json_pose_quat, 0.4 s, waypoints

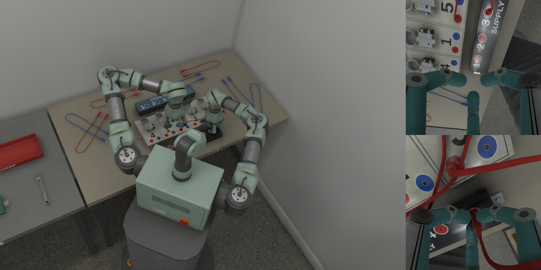R 552 7 41, -1 -10 -100, -12 -99 10, 11, tips 0 -13 132, 13 6 132, -13 5 133. L 384 170 187, 0 0 -100, 0 -100 0, 23, tips 0 20 132, 17 -10 132, -17 -10 132. Base. Camera -560 -156 1540, 57 11 -81, 34 -93 11
{"right": {"position": [0.552, 0.007, 0.041], "rotation": [0.049, 0.997, -0.062, 0.000], "gripper": 0.011, "thumb": [0.000, -0.013, 0.132], "index": [0.013, 0.006, 0.132], "middle": [-0.013, 0.005, 0.133]}, "left": {"position": [0.384, 0.170, 0.187], "rotation": [0.002, 1.000, 0.000, 0.000], "gripper": 0.023, "thumb": [0.000, 0.020, 0.132], "index": [0.017, -0.010, 0.132], "middle": [-0.017, -0.010, 0.132]}, "base": [0.000, 0.000, 0.000]}

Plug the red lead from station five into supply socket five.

{"right": {"position": [0.551, 0.004, 0.062], "rotation": [0.002, 0.998, -0.063, 0.002], "gripper": 0.018, "thumb": [0.000, -0.016, 0.132], "index": [0.014, 0.008, 0.132], "middle": [-0.014, 0.009, 0.133]}, "left": {"position": [0.384, 0.169, 0.187], "thumb": [0.000, 0.020, 0.133]}}
